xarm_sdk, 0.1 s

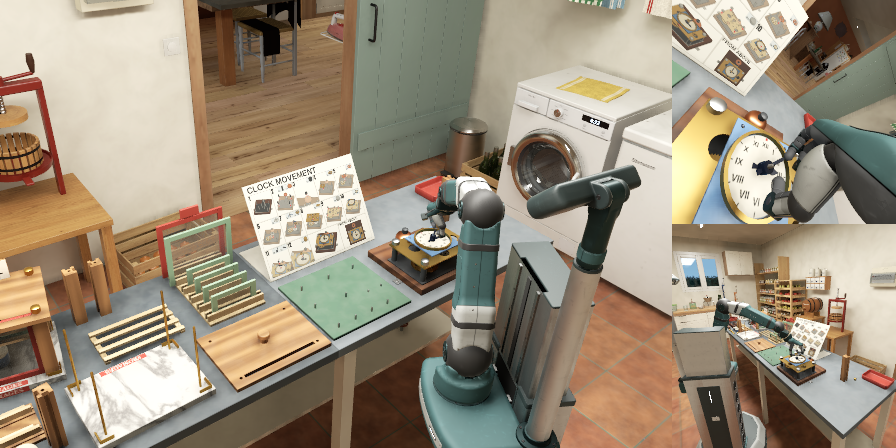R -14 -549 134, -18 -2 -98, 9 -100 1, 16, tips 17 25 106, 17 69 108, 6 43 74. Base. Camera 537 1051 1186, -12 -84 -53, -99 12 3
arm.set_servo_cartesian([-13.8, -548.5, 133.7, 179.7, 10.4, 5.2])
arm.set_gripper_position(142)
arm.move_thumb(17.3, 24.9, 106.3)
arm.move_index(17.2, 68.7, 107.7)
arm.move_middle(6.1, 43.2, 74.3)
base.move(0.0, 0.0, 0.0)

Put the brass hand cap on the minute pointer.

arm.set_servo_cartesian([-24.1, -546.3, 135.4, 179.6, 6.2, -1.8])
arm.set_gripper_position(146)
arm.move_index(17.1, 69.5, 107.6)
arm.move_middle(6.1, 43.4, 73.6)
